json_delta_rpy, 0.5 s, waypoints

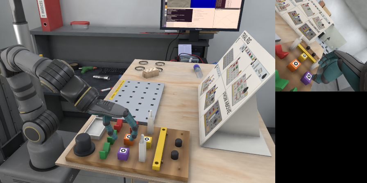R 433 -155 87, 25 0 -97, 97 0 25, 35, tips 13 16 105, 18 63 105, 4 63 105. Base. Camera 576 -590 438, -21 87 -44, 97 23 -1

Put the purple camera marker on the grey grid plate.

{"arm": {"position": {"x": 0.3, "y": 0.0, "z": -48.6}, "grip": 0.44, "thumb": {"thumb_x": 0.1, "thumb_y": -0.3, "thumb_z": 0.0}, "index": {"index_x": 0.0, "index_y": -0.4, "index_z": 0.4}, "middle": {"middle_x": 0.0, "middle_y": -0.8, "middle_z": -0.5}}}
